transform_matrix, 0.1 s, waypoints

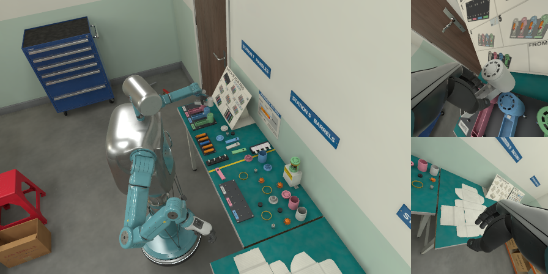R 287 -521 330, 1 0 -100, 91 -42 1, 38, tips 15 20 125, 21 73 125, 4 73 125. L 368 657 111, 0 -1 -100, -33 -94 1, 19, tips 15 -28 124, 22 -62 125, 4 -62 125. Base. Camera 324 -1121 1536, 1 70 -71, 99 -9 -7
right matrix: 0.422 0.906 0.008 0.287 0.906 -0.422 0.002 -0.521 0.005 0.006 -1.000 0.330; gripper: 0.038; thumb: 0.015 0.020 0.125; index: 0.021 0.073 0.125; middle: 0.004 0.073 0.125
left matrix: 0.944 -0.331 0.000 0.368 -0.331 -0.944 -0.006 0.657 0.002 0.005 -1.000 0.111; gripper: 0.019; thumb: 0.015 -0.028 0.124; index: 0.022 -0.062 0.125; middle: 0.004 -0.062 0.125
base: 0.000 0.000 0.000

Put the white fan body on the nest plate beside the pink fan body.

right matrix: 0.412 0.911 0.005 0.287 0.911 -0.412 0.000 -0.521 0.002 0.005 -1.000 0.329; thumb: 0.015 0.019 0.125; middle: 0.004 0.074 0.126
left matrix: 0.989 -0.151 0.004 0.339 -0.151 -0.989 -0.001 0.708 0.004 0.001 -1.000 0.111; gripper: 0.005; thumb: 0.017 -0.047 0.118; index: 0.021 -0.048 0.120; middle: 0.004 -0.055 0.122
